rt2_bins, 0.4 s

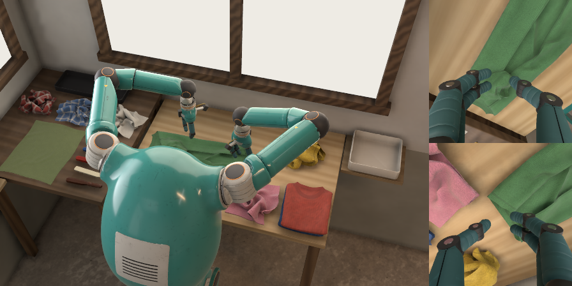R 409 -156 847, 2 0 -100, 48 88 1, 30, tips 0 -24 146, 12 23 147, -12 23 147. L 461 81 870, -2 1 -100, -83 -55 2, 28, tips 0 23 146, 12 -22 147, -12 -22 147. Base. Camera -854 -470 2407, 63 21 -75, 30 -95 -2

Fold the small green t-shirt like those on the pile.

0 121 132 120 128 124 157 197 128 129 128 128 127 128 128 127 128 151 81 128 130 129 175 199 128 128 128 128 128 128 128 128 128 128 128 128
